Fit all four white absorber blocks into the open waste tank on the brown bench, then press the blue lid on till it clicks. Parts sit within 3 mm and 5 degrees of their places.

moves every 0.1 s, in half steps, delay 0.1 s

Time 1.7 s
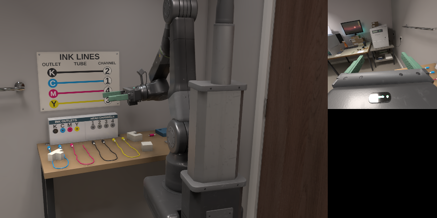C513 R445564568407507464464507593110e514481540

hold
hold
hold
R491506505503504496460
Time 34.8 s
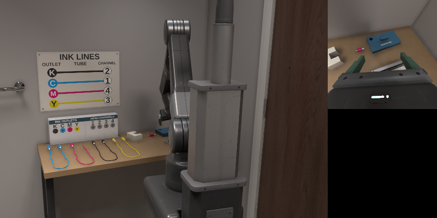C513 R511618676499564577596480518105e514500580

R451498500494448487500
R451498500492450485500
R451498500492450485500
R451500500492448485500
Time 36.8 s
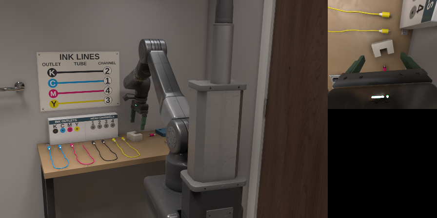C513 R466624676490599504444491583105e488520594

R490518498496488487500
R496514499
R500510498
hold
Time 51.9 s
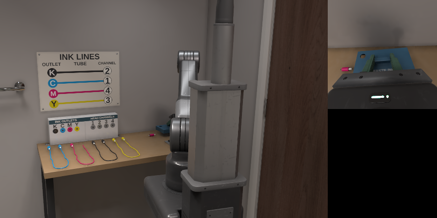C513 R515627708458553574587500549043e529525605

R539448411500504500500
R545464402500504500500
R546474398500506500500
R546486396500506500500
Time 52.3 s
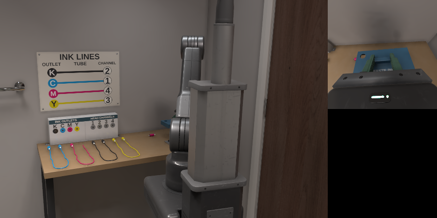C513 R522617692460553575588500547043e532514596

R544496398500504500500
R540514409500504500500
R533530426500504500500
R520538457
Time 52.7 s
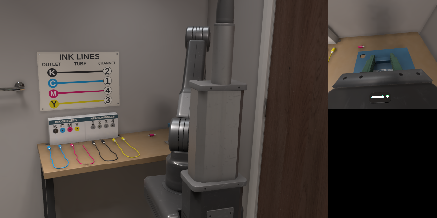C513 R531617672463553576590500543043e536506587

R507536483
R499526496
R498512498
hold
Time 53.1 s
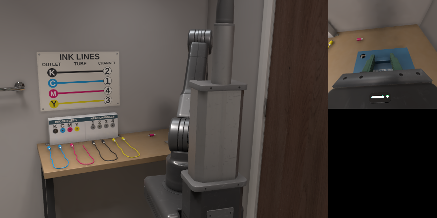C513 R534624666464553577591500543043e538509591

hold
hold
R500502498
R500504498
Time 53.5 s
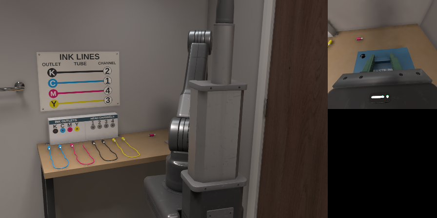C513 R534625666464553577591500542043e538509591

R501506496
R499506496
R498508498
R498510498
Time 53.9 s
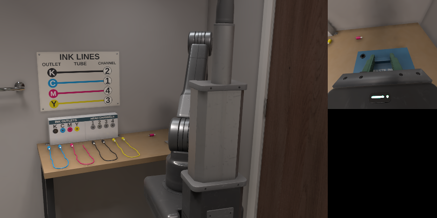C513 R534627666464553577591500542043e538511592

R500514498
R500512498
R498512498
R499512496
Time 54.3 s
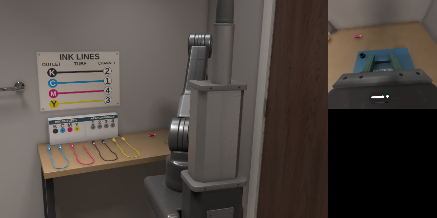C513 R534629666464553577591500542043e538513594

R498518498
R498520498
R498520498
R498518498
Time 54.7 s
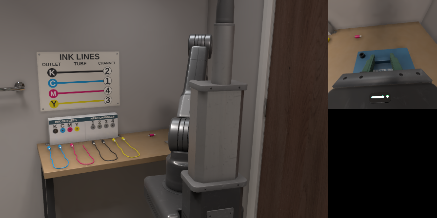C513 R534629666464551578590500543043e539514595

R498510498
R498502498
R498494498
R498488498
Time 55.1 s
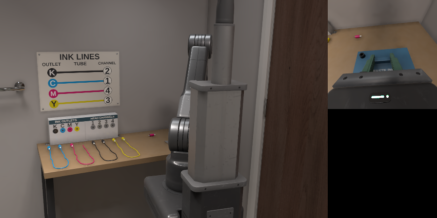C513 R534629666464552577591500543043e539513594

hold
R499490496
hold
hold
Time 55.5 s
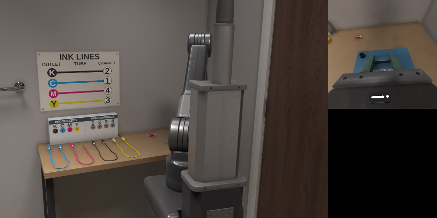C513 R534628666464553577591500542043e538512593

hold
R500502498
R500508498500500500512
hold
hold
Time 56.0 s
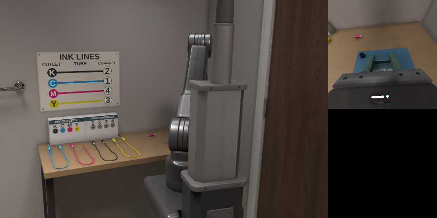C513 R534629666464553577591500542043e538513594

hold
R498498498500500500540
R499484496500500500540
R501466492500500500534
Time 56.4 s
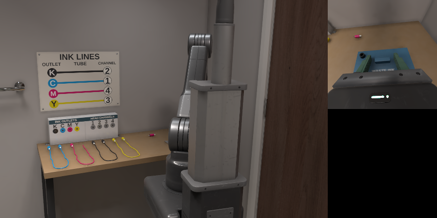C513 R534629666464553577591500542087e538512593

R507442481
R513428470
R517426458
R518436452
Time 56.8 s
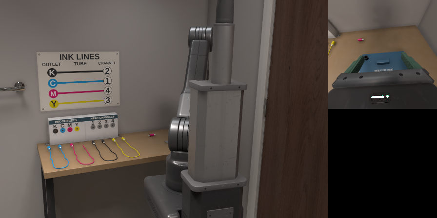C513 R536616662464553577591500542110e539501581

R517456460
R511472473
R504488487
hold
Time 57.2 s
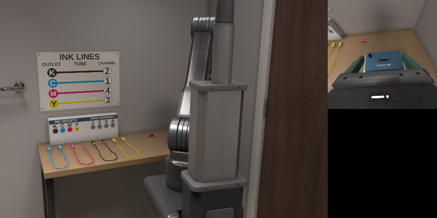C513 R539608655464553577591500542110e540496573

hold
hold
hold
hold
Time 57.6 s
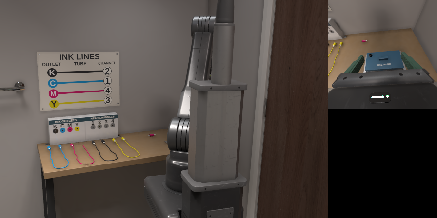C513 R539608655464553577591500542110e541496573

hold
hold
hold
hold
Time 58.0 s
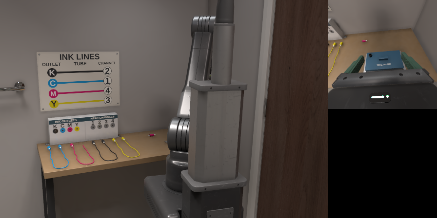C513 R539608655464553577591500542110e541496573

done
